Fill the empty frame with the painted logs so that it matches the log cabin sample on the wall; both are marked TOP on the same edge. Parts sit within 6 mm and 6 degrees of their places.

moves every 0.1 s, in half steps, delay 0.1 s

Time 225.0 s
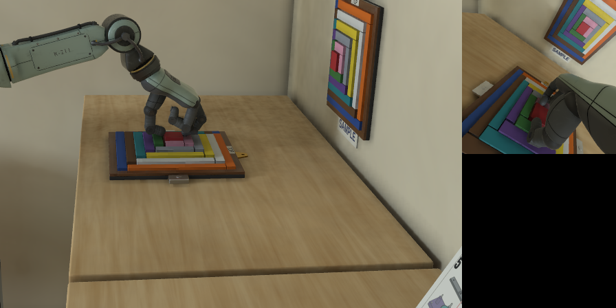C519 R470626638495600508598504517020t522529629i523582631m508554576r487551568e365579592

Rt500498500i500502500
Rt500498500
Rt500494501i499507501r500500501
Rt499495499i498509500m500499506r500498506
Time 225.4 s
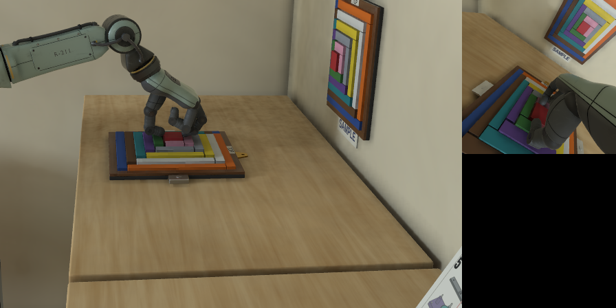C519 R470626638494600508598504517022t522527629i523583630m508554577r487551568e365579592

Rt499497499i498510500m500500507r500497508
Rt500500499m500500507r500498508
R500500500i499504500m500500507r500500506
R500498500r500500504
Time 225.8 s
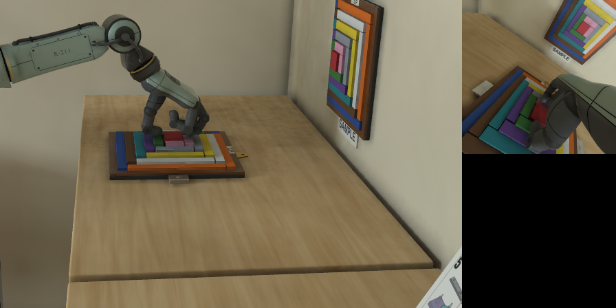C519 R470626638495600508598504518031t522522629i522591630m508553584r487548575e365579592

R500492500
R502484499i500499501
R497474502i500497500m500500501r500500501
R490464507i500496500
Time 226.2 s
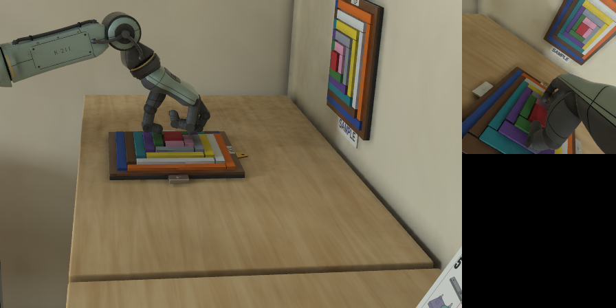C519 R470624638495600508598504518031t522523629i521593630m508553589r487548579e365579593

R481450514
R473438520
R466430528
R461424531
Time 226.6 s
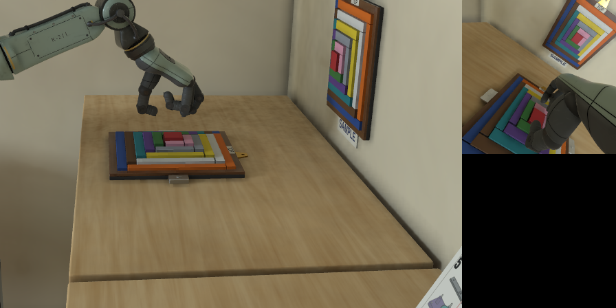C519 R466614641495600508598504517029t522523629i522590630m508553590r487548580e365579591

R459424532
R464432529
R472444523
R477460517500500503500
